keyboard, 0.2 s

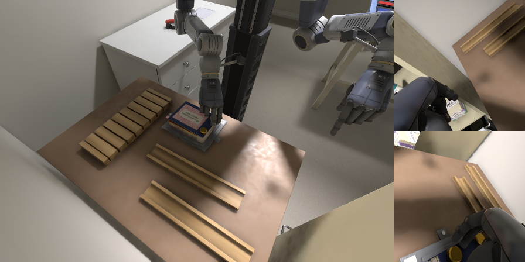R 67 502 454, 0 100 -5, 7 -5 -100, 35, tips 16 20 124, 24 71 126, 6 71 125, -10 39 63, -22 41 56. L 393 382 340, 0 100 0, 55 0 84, 63, tips 15 7 124, 15 -99 126, 6 -44 74, -10 -40 66, -21 -39 59. Base. Camera 571, 1 79 61, 100 -1 0

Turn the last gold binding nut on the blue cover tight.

R> r1 thumb 0 1 0 little 0 0 1
